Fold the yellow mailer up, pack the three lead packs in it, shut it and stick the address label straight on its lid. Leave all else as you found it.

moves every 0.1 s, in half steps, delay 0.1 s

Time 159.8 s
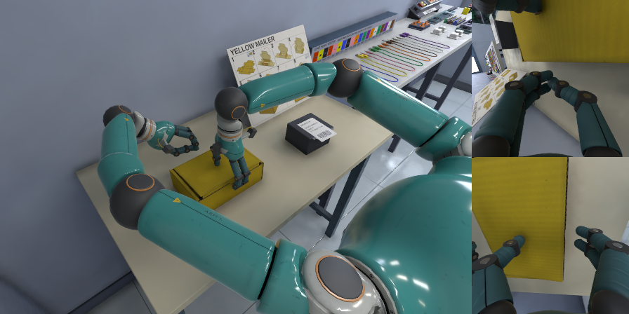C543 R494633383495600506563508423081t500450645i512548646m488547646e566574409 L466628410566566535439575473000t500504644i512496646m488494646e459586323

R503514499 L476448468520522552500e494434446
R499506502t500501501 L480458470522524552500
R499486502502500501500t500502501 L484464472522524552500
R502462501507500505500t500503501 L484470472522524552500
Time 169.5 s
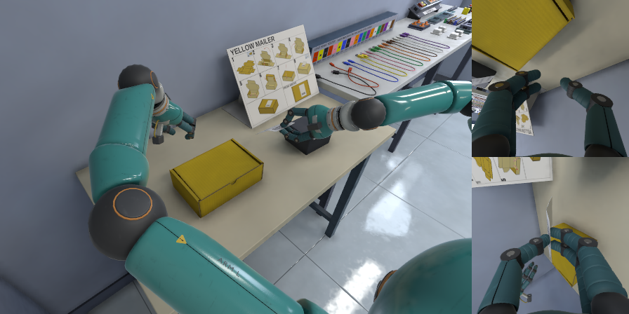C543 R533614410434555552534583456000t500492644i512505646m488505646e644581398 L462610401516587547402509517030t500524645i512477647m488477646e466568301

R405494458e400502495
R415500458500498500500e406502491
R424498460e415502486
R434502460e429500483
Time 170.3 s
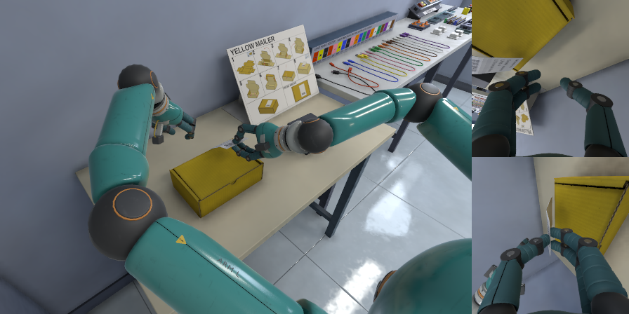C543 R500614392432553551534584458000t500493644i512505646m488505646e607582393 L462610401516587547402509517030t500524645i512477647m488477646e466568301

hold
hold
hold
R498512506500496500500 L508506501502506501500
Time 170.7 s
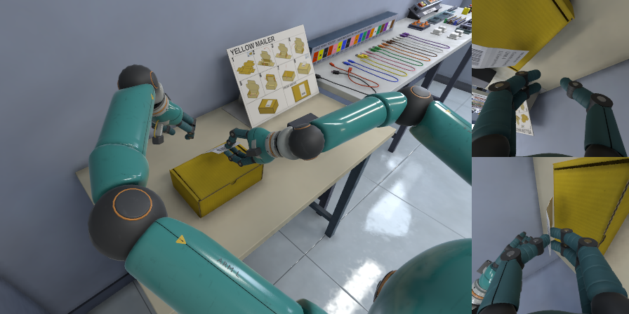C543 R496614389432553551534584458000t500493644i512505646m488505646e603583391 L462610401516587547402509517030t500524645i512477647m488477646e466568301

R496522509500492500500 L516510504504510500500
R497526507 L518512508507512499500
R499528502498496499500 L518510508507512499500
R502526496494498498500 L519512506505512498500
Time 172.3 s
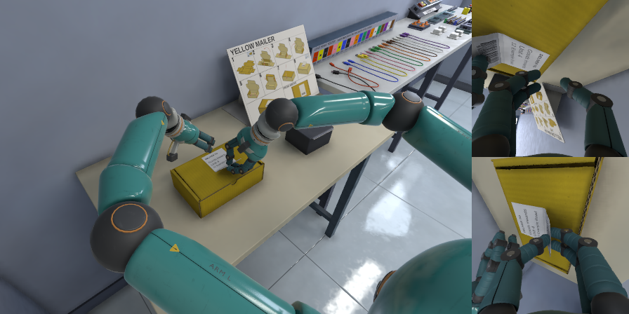C543 R497629389454587518558545432000t500493644i512505646m488506646e597585389 L475624405532579552411507546030t500524645i512477647m488477646e463578301

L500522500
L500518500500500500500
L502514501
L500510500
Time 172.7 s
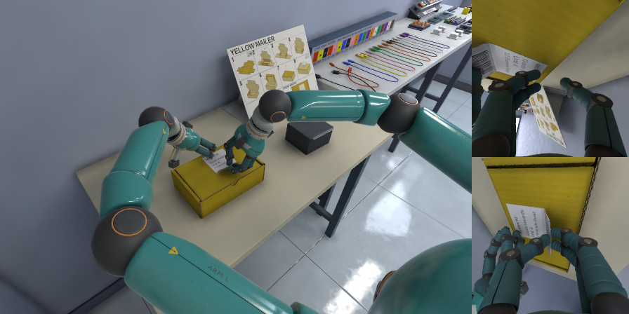C543 R497629389458590512560538429000t500493644i512505646m488506646e595585387 L475630405534579552412506547030t500524645i512477647m488477646e463580301

hold
hold
Rt500504498i500496498m500496498
Rt500500501i500499500m500499500
Rt500498500i500502500m500502500
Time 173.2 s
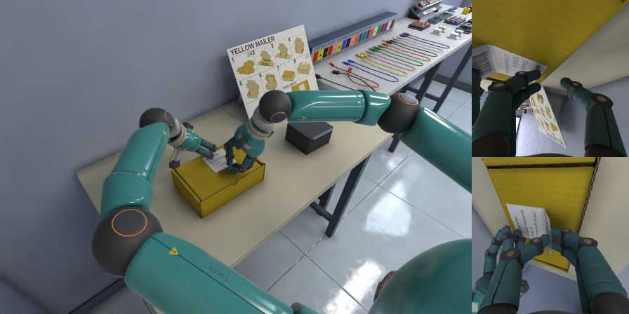C543 R497629389458590513560538429000t500492644i512505646m488506646e595585387 L475630405534578552412507547030t500524645i512477646m488477646e462581301

Rt500497500i500503500m500503500
Rt500496500i500504500m500504500
Rt500494500i500508500m500509500
Rt500495500m500509500 Li500499501
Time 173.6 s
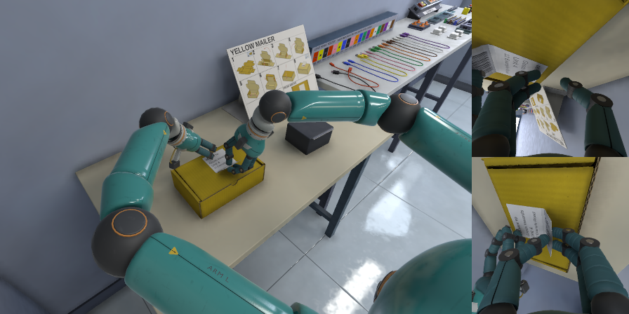C543 R497629389458590513560538429002t500489645i512509646m488508646e595585387 L475630405534578552412507547030t500524645i512477646m488477646e462581301

Rt500496500m500508499
Rm500506499
Ri500501500m500505500
hold
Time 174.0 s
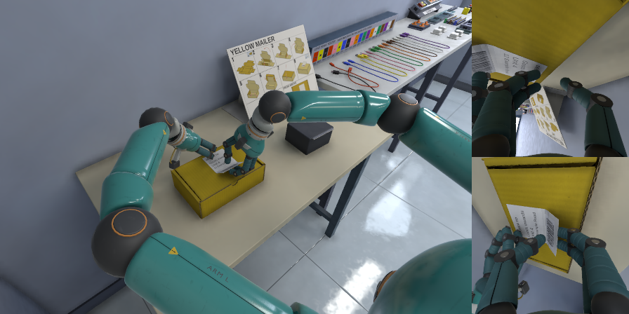C543 R497629389458590513560538429015t500484645i512515646m488517646e595586387 L475630405534578552412507547030t500524645i512477646m488477646e462581301

Rm500502500 Li500500501
Rm500501500
hold
hold
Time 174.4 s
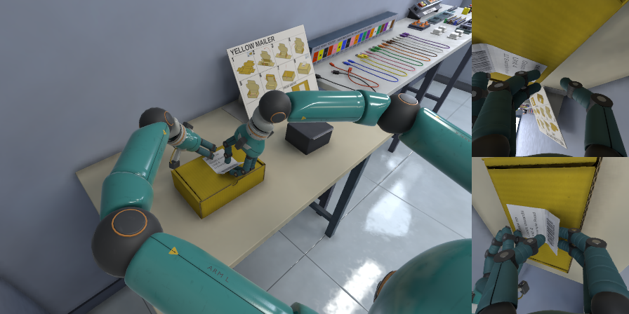C543 R497629389458590513560538429017t500483645i512516647m488518646e595585387 L475630405534578552412507547030t500524645i512477647m488477646e462581301

Rm500500501
Rm500498500
Li500500501
Rm500498500
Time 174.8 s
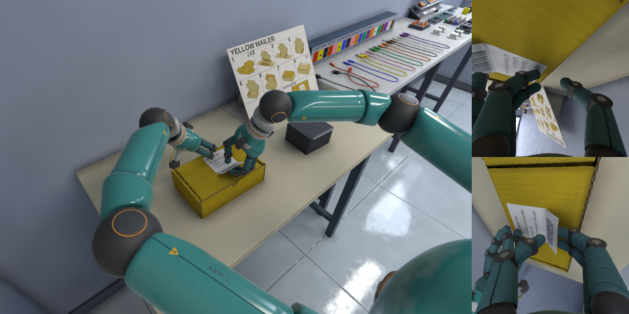C543 R497629388458590513560538429017t500483645i512516647m488518647e595585387 L475630405534578552412507547030t500524645i512477647m488477646e462581301

hold
Rm500499500
R499502502
hold
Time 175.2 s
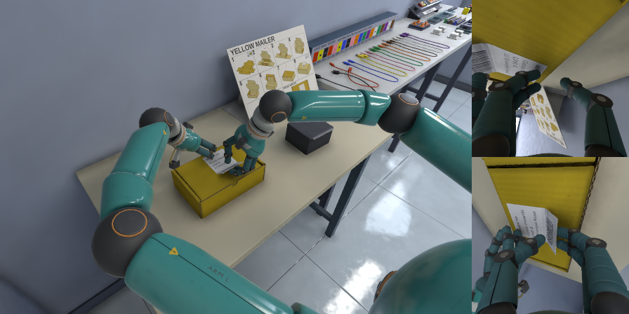C543 R497629389458590513560538429016t500483645i512516647m488517647e595585387 L475630405534578552412507547030t500524645i512477647m488477646e462581301

hold
hold
R500504500490500492500
R500504500481500483500
R502502496479500483500
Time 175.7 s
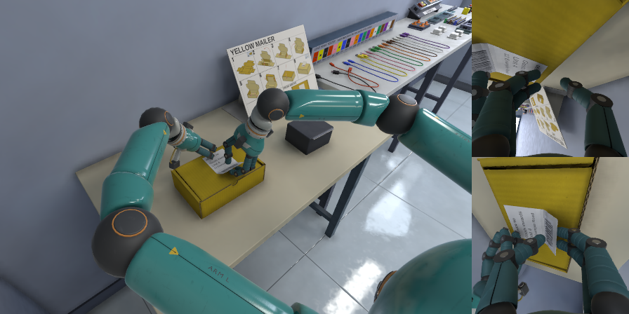C543 R497629389460591510561534428016t500483645i512516646m488516647e594586387 L475630405534578552412507547030t500524645i512477647m488477646e462581301

R505502493478500484500
R508504492480500485500
R508504490482500486500
R510502487
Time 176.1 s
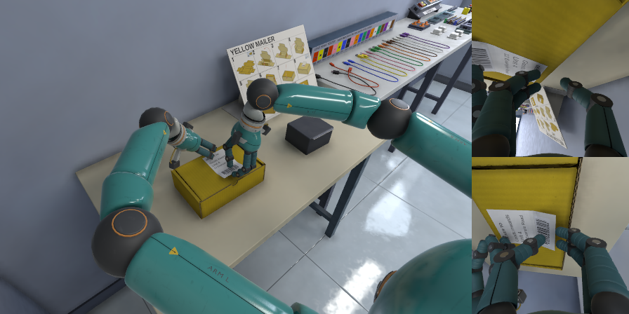C543 R499630387473596493564513424016t500483645i512516646m488516647e588586383 L475630405534578552412507547030t500524645i512477647m488477646e462581301

R511500485497502497500
R512498486 Li500501500
R511498489
R505500493
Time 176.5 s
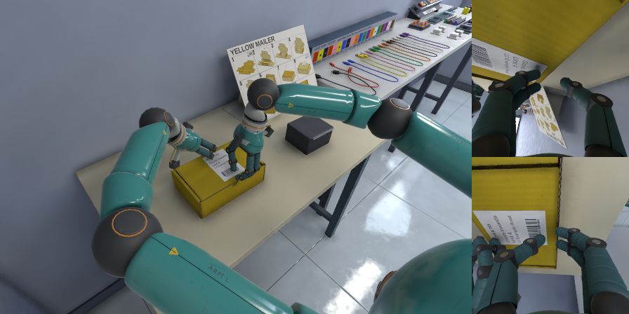C543 R501630383476597491564509424016t500483645i512516646m488516647e588586383 L475630405534578552412507547030t500524645i512477647m488477646e462581301

R501500498
hold
hold
R496500509513496501500 L488492476495490502500
R491498516525494502500 L478478450490480504500
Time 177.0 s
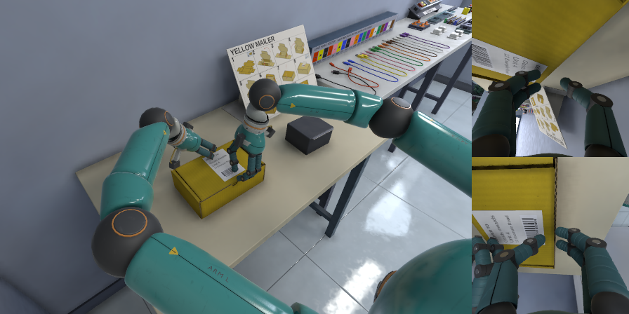C543 R502630383476597492564510424016t500483645i512516646m488516647e589586384 L475630405533579552412507546030t500524645i512477647m488477646e462581301

R491496516529494503500 L470478431488474504500
R493498517532492502500 L469494422486470503500
R492500520532492502500 L472508432486472503500i500499500
R492500518529494503500 L478516448488478502500
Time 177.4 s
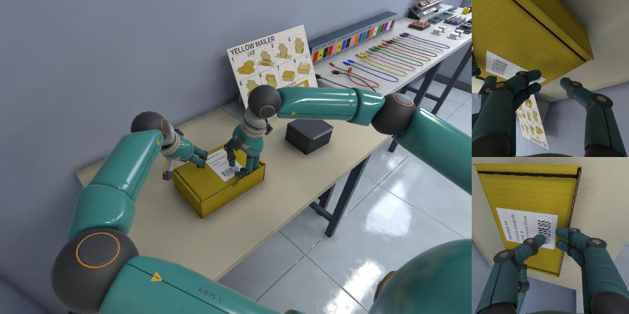C543 R500629387474596513568528432016t500483645i512516646m488516647e589583383 L469628389521584549404508526030t500524645i512478647m488477646e459574288

R494506515521496502500 L488522471
R495512511513498501500 L496522490
R496516505 L500516500
R495514507 L500510500
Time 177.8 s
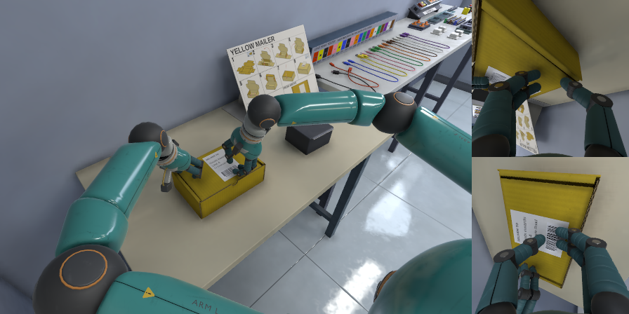C543 R499631391472593525569537438016t500483645i512516646m488516647e589582383 L466631384517586548402509519030t500524645i512477646m488477646e457573283

R485508520501500503500
R472504536505500504500
R467504543507500505500 L498510499
R466502544506500507500i500501501m500501501
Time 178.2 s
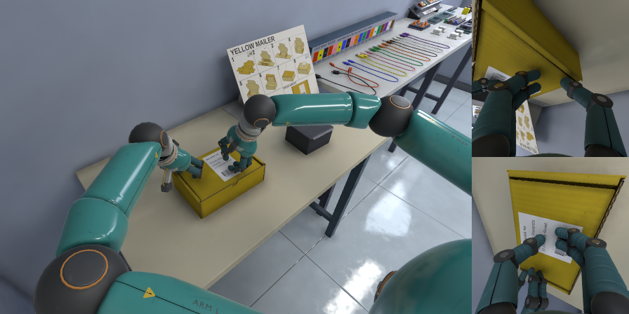C543 R494632396470591527568540439015t500483645i512515646m488515646e587583381 L467631384517586548402509519030t500524645i512477646m488477646e457573283

R466502544504500506500
R465502544504500506500m500502501
R462502540506500507500i500502501
R462502534508500508500m500502501 Lt500499500
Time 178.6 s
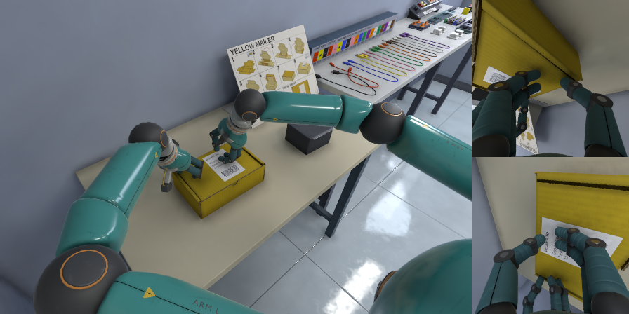C543 R488631404466589529567545440015t500483645i512515646m488515646e581585377 L467631384517586548402509519030t500524645i512477646m488477646e457573283

R463504506508500508500
R468504478506500507500i500502501m500502501
R490506461501500503500 Li500500501
R516506457497500497500i500503500m500503501
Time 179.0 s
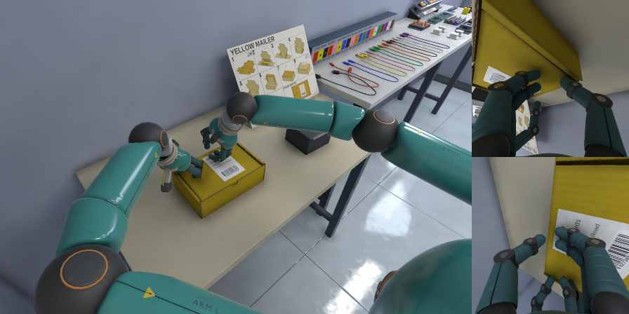C543 R480631404462586534564551443014t500483645i512515646m488515646e576586371 L467631384517586548402509519030t500524645i512477646m488477646e457573283

R530506458494500493500 L500510500497500501500t500500501
R532506459493500491500i500504501m500504501
R533506457491500490500
R531506457491500490500 Lt500501500
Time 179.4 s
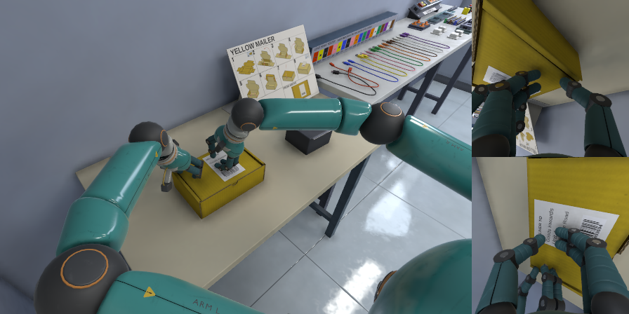C543 R487631395466589531566546441015t500483645i512515646m488514646e580584376 L467631384517586548402509519029t500523646i512477647m488477646e458573283

R533508457491500490500m500505501
R532508459490500492500m500505502 L498508499
R519506475i500504502 L498490499
R506506492497500497500 L498474499
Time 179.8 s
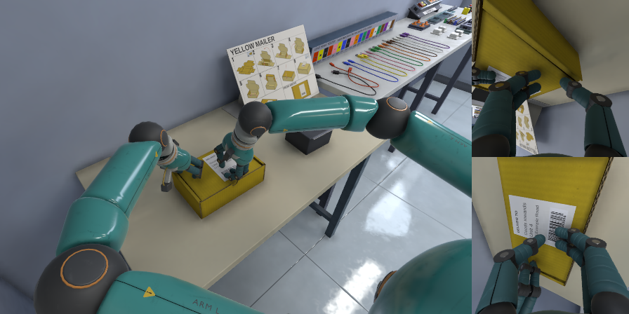C543 R493632387471592526569539438015t500483645i512515646m488515646e584583379 L466631384517587547402509519030t500524646i512477647m488477646e458573283

Rm500506502 L499474502
Ri500505502 Li500500499
hold
Ri500506502m500507502
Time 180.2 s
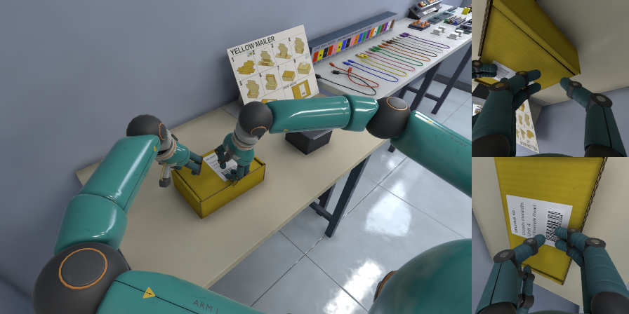C543 R494632386472593525569538438014t500483645i512515646m488515646e584583379 L466627384517587547402509519030t500524646i512477647m488477646e458572283

R503498499t500495501i500510502m500511502 L500496500t500504500i500496500m500496500
R511462500t500487501i500521501m500522501 L498470488t500512500i500488500m500487500
R524424504t500483500i500526499m500527499 L496444472t500516500i500484500m500483500
R555420514i500513499m500513499 L496438453m500487500
R581440525i500502499m500501499 L494444441
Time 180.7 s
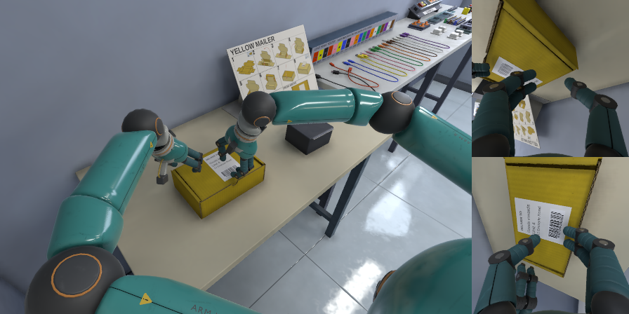C543 R496624387472593525569538438043t500472646i512532648m488533647e586578380 L466621381517587547402508519050t500534646i512467647m488467647e458571280

R590456533t500498500i500496500m500495500 L493450439e499486441
R595458533 L494454441
R595458531e588476532 L496472464
R587462530e583478524
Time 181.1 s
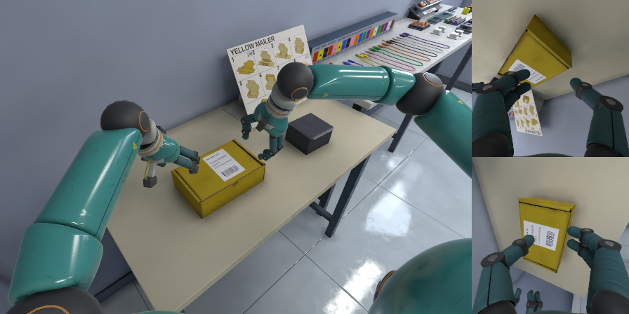C543 R515612393472592525569538439051t500466645i512534647m488534647e604572389 L465609368516587547402508519063t500541646i512461646m488460647e457568267

R552478520 L500502500
R517492507
R500498500
hold
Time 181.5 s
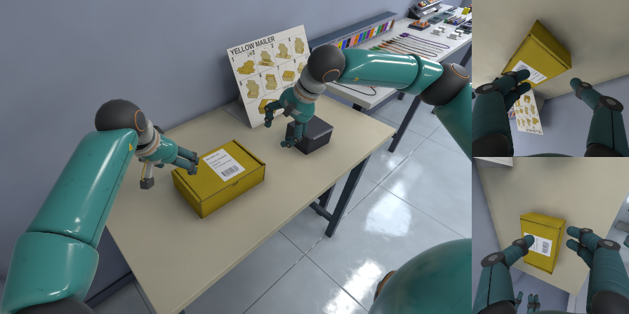C543 R528607397472593525569538438051t500466645i512534647m488534647e616569392 L464608367517587547402508519063t500541646i512461646m488460647e457568266

hold
hold
hold
L500500500
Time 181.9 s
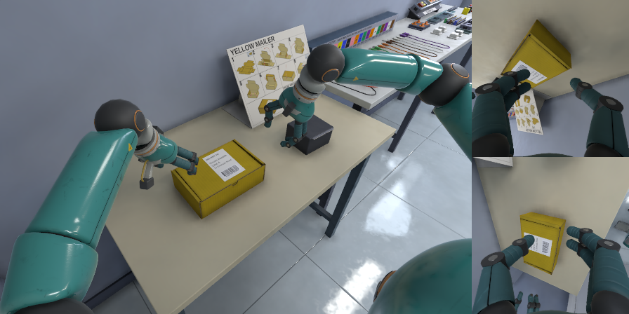C543 R528607397472593525569538438051t500466645i512533647m488534647e616569392 L464608366517587547402508519063t500541646i512461646m488460647e457568266

hold
hold
hold
hold
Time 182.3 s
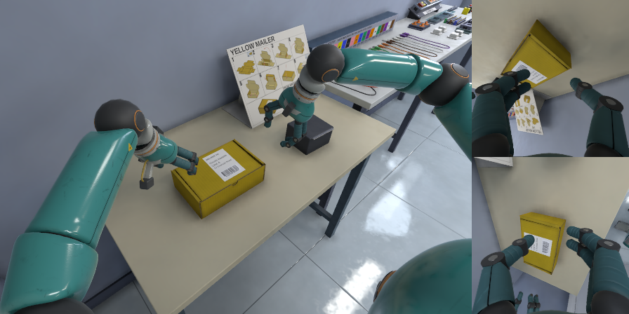C543 R528607397472593525569538438051t500466645i512533647m488534647e616569392 L464608366517587547402508519063t500541646i512461646m488460647e457568266

hold
hold
hold
hold
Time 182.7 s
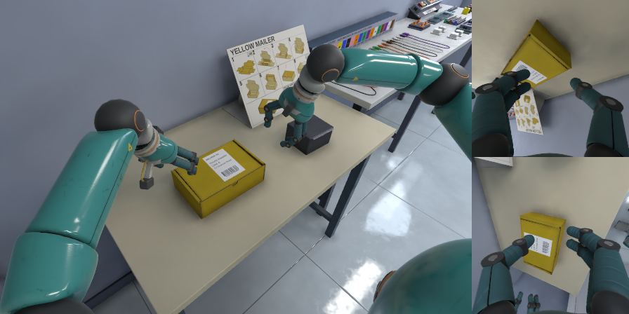C543 R528607397472593525569538438051t500466645i512533647m488534647e616569392 L464608366517587547402508519063t500541646i512461646m488460647e457568266

done
